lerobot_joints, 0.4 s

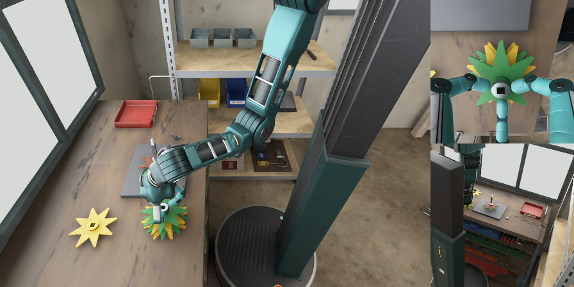R joints -54 11 92 -37 -87 -113, 361 272 886, 0 0 -100, -96 28 0, 35, tips 0 -29 136, 21 12 136, -20 12 136. Torso joints 791. Base. Camera 118 628 1518, 17 -72 -67, -97 -23 0
{"j1.pos": -53.9, "j2.pos": 10.5, "j3.pos": 91.5, "j4.pos": -37.3, "j5.pos": -86.6, "j6.pos": -112.7, "grip.pos": 23, "thumb_x.pos": 0.0, "thumb_y.pos": -28.9, "thumb_z.pos": 135.8, "index_x.pos": 21.4, "index_y.pos": 12.3, "index_z.pos": 135.7, "middle_x.pos": -20.2, "middle_y.pos": 11.7, "middle_z.pos": 136.0, "t1.pos": 791.2, "forward.pos": 0.0, "left.pos": 0.0, "turn_left.pos": 0.0}

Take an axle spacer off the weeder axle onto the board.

{"j1.pos": -53.9, "j2.pos": 11.3, "j3.pos": 97.8, "j4.pos": -37.3, "j5.pos": -92.4, "j6.pos": -117.1, "grip.pos": 34, "thumb_x.pos": 0.0, "thumb_y.pos": -33.0, "thumb_z.pos": 138.1, "index_x.pos": 28.6, "index_y.pos": 16.4, "index_z.pos": 137.5, "middle_x.pos": -28.4, "middle_y.pos": 16.2, "middle_z.pos": 137.8, "t1.pos": 791.2, "forward.pos": -0.1, "left.pos": 0.0, "turn_left.pos": 0.0}
